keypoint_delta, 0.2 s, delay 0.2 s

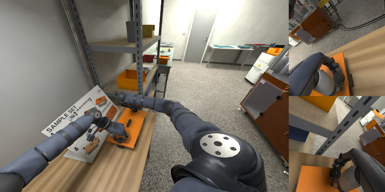R -77 566 577, 0 100 0, 68 0 74, 25, tips 17 27 124, 24 66 125, 6 68 125, -10 43 56, -22 42 51. L -148 564 315, 0 100 0, -100 0 -1, 26, tips 14 -26 125, 24 -66 125, 6 -67 125, -10 -43 56, -22 -42 51. Base. Head -41 36. Camera 638, 0 59 81, 100 0 0

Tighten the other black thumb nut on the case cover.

R502500498519499483477499519t500496500i500504500m500503500r500500500l500500500 L502500499498501472497501529t500504500i500496500m500496500r500500500l500500500 B500500500
